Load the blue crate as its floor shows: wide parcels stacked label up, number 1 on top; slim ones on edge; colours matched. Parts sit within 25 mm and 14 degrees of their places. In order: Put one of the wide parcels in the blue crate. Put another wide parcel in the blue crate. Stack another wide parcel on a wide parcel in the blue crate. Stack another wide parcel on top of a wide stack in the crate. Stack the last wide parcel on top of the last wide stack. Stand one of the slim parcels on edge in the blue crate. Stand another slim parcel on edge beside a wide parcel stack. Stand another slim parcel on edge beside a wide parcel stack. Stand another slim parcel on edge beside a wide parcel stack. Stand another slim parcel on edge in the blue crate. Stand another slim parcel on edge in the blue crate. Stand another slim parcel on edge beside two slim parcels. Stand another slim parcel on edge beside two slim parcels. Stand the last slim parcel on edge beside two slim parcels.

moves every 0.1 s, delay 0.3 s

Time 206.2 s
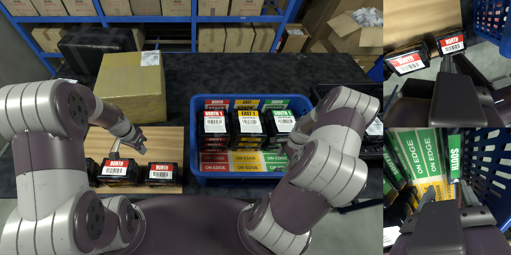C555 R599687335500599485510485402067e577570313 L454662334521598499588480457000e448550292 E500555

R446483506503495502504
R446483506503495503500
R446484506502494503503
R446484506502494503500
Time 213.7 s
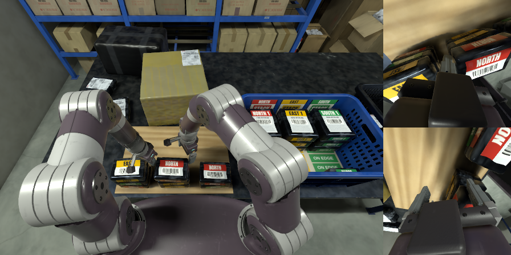C555 R493689347492600500547504412093e516573315 L457691334522598500588480456000e447569309 E500555

R498475488 L502477486
R498483488500502501500 L502484486
R499490491 L502491489
R499495494 L501496494
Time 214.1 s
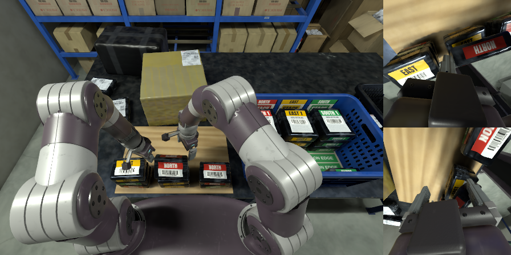C555 R492677344492600500547504412093e518564310 L456679331522598500588481456000e447559302 E500555

R500498497 L501499497
R500499498 L501499498
R501499498 L500499497
R503499498 L498499497
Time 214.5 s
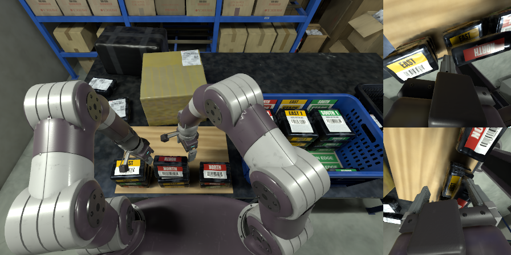C555 R492675342492600500547504412092e519561308 L456677329522598500588480456000e447557300 E500555

R505499498 L496499498
hold
hold
hold
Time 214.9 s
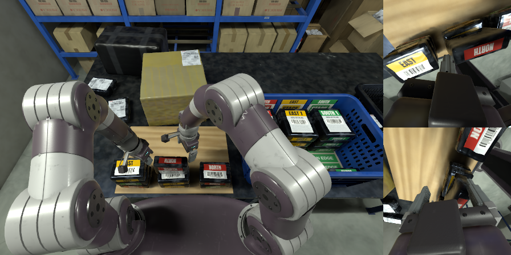C555 R493675342491600500546504411092e520561308 L455677328522597500588480456000e446557300 E500555

hold
hold
hold
hold
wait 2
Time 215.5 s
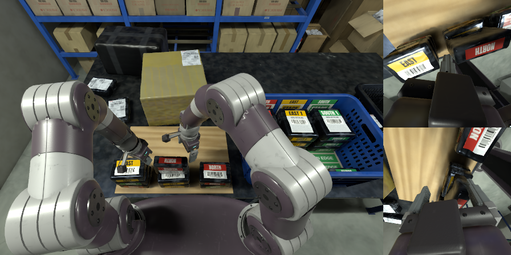C555 R493675342491600500546504411092e520561308 L455677329522597500588480456000e446557300 E500555

R503500490500504499500 L494495498
R504501482500509498500 L488491498
R502502476500514498500 L484488499
R500503476499516497492 L483488499
R492503482499517497500 L487490499
R485503489499517497486 L491493500
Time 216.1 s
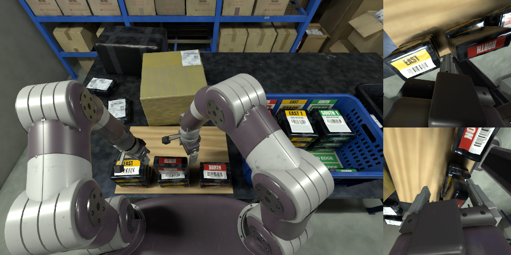C555 R494676337493600501538503407092e519560304 L451675328523597500588480456000e444555298 E500555

R481503493499516497500 L493495500
R481502494499515497496 L493495500
R485501494500513498500 L495495499
R490501495500509499500 L497496499
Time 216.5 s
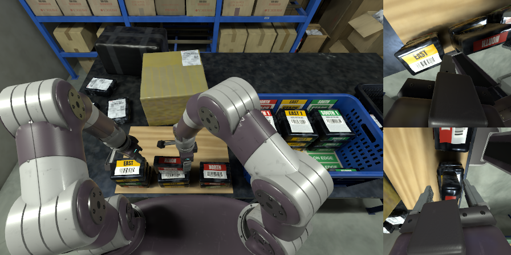C555 R491677331497600501516501401076e515560303 L446671329523597500587479456000e442554297 E500555

R496500497500505500500
hold
R501499499 L501499499
R501500499500500500472
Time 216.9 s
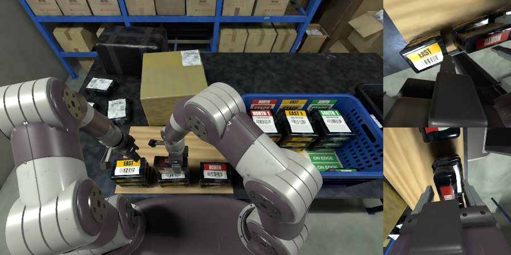C555 R484678329501600500497500400072e510562302 L444670329523597500587480456000e442553296 E500555

hold
hold
hold
hold
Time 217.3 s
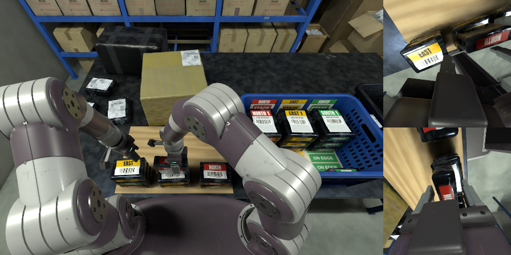C555 R484678329501600500496500400047e510562302 L444670329523597500588480456000e442553295 E500555

R501499499500500500495
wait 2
R504484500503500500500
R509468502507499500500
R520460504511499500500
R533460505512500500500
R543465505
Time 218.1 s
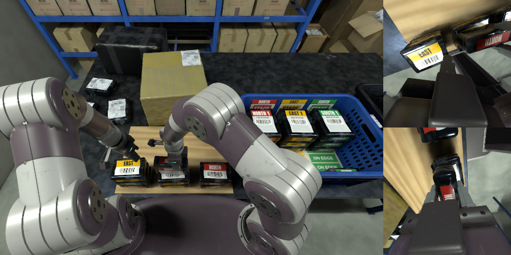C555 R485674329501600503496503400048e513557298 L444670329523597500587479456000e442553295 E500555

R549471505500500500500
R551475506496500499500
R552477505494499499500
R551476504495499499500
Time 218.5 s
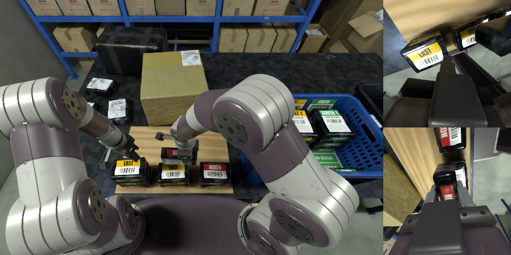C555 R499659332500599515497515401048e527546290 L444669329523597500587480456000e441553296 E500555

R551476504
R552476505
R552476506501500500500e519488487
R552478506502500500500
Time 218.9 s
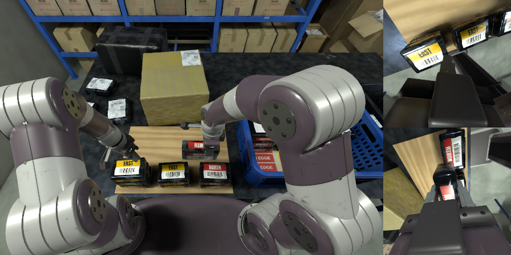C555 R520649334500600508498508400048e539540285 L444670329523597500587479456000e441553295 E500555

R553482506502500499500
R555486506503500499500
R556489507503500499500
R556493507504499499500
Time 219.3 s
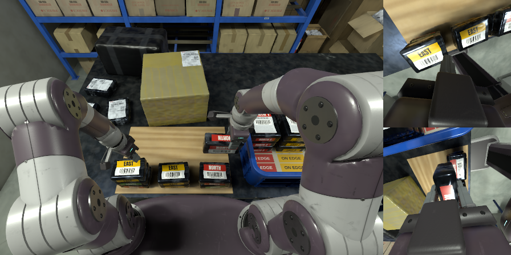C555 R542641337499600510498510400048e547537280 L444671329523597500588479456000e441554296 E500555

R556496507505499499500
R556499508507500499500
R555503509508500499500
R551514507507500499500
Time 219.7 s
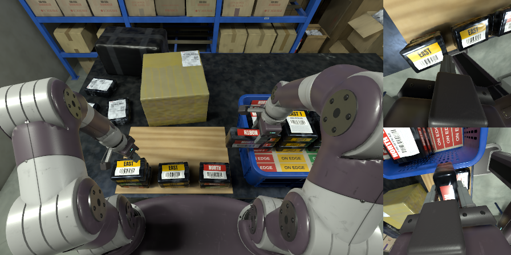C555 R566638340499599514499514401048e553537280 L444671329523597500588480456000e441554296 E500555

R546526505505500499500
R538537504501500499500
R529543502496500499500
R519538500496500499500
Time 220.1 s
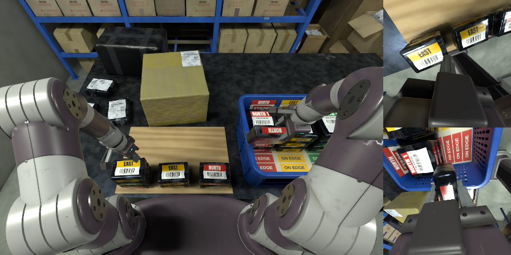C555 R588642344499597524499524403048e563542287 L443671329523597500588480456000e441554296 E500555

R512528499497500500500
R505514498
hold
hold
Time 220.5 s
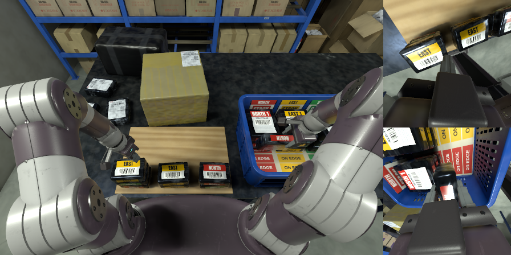C555 R598657344500598520499520402048e571549295 L443671329522597500588480456000e440554296 E500555

hold
hold
hold
hold
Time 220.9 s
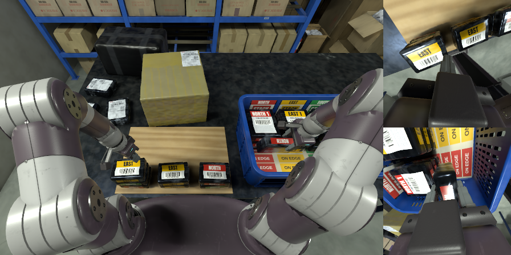C555 R600661344500598519499519402048e573551298 L443671329522597500588480456000e441554296 E500555

R499498499
hold
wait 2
R502513505
R504528510
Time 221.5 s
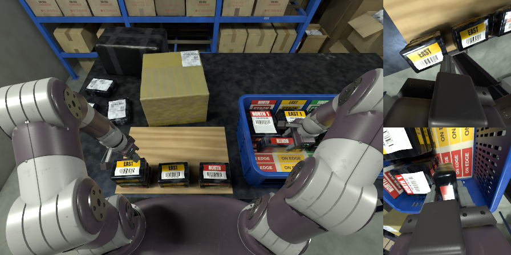C555 R600661345500598519499519402048e573551298 L443671329522597500588480456000e441554296 E500555

R503542511
R502550511
R500554510
R499553509
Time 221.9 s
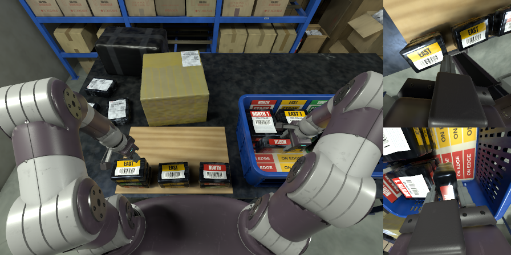C555 R601672348500598518499518402048e578559304 L443671329522597500588480456000e441554296 E500555

R499543507
R499533505
R499525503
R499519502
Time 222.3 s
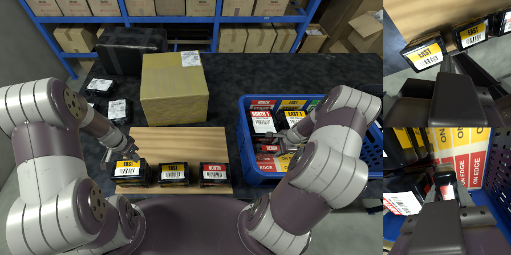C555 R601694352500598518499518402048e582576314 L443671329522597500588480456000e441554296 E500555

R499511501
R499505501500499500510
R499501500500500500505
R499501499500500500500
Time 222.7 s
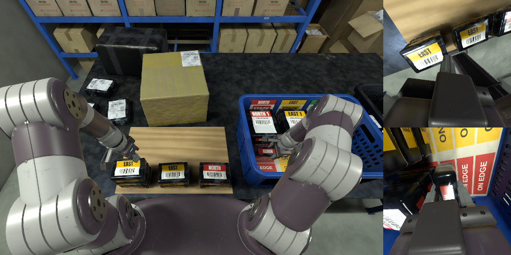C555 R601703354500598519499519402048e584584317 L443671329522597500588480456000e441554296 E500555

hold
hold
hold
hold
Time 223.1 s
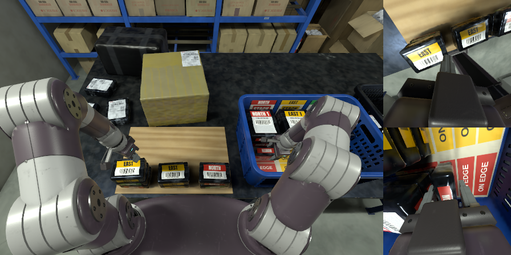C555 R601703354500598519500519402058e584585317 L443671329522597500588480456000e441554296 E500555

hold
hold
R499486497 L488504500
R497472495 L475508501500499500500
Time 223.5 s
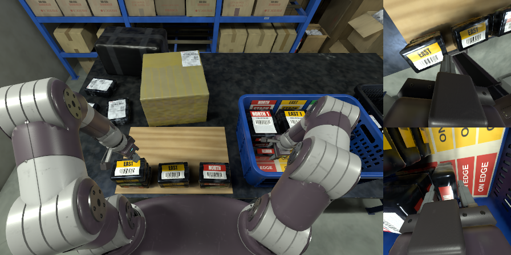C555 R601703354500598519500519402053e584585317 L443671329522597500588480456000e441554296 E500555

R488463496500499500503 L463511502500498500500
R476461497500497500504 L456513503500497500500
R467459498499496500500 L454515503500497501500
R463457499498496500500 L454515504500497501500
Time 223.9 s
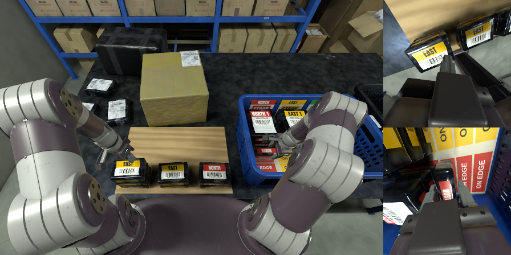C555 R599694353500598519500519402056e581576315 L434674329523597500588479457000e435557298 E500555

R462456499498496501500 L455514504500497501500
R462456499499496501504 L457513503
R462456498499496501500 L466511502500498501500
R460459498498496501503 L477507501
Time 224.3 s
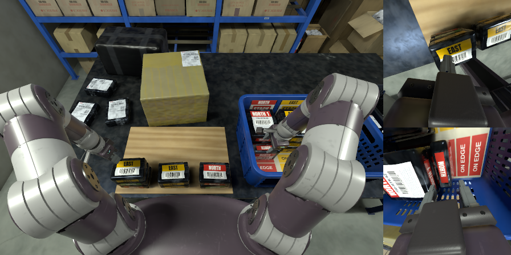C555 R585676353499598517506517402057e570560310 L416680331523597500590479461000e423564302 E500555

R454471499498495501500 L488503500
R449485499498494501504
R446497499498494501500
R444505499498494501503 L501499500
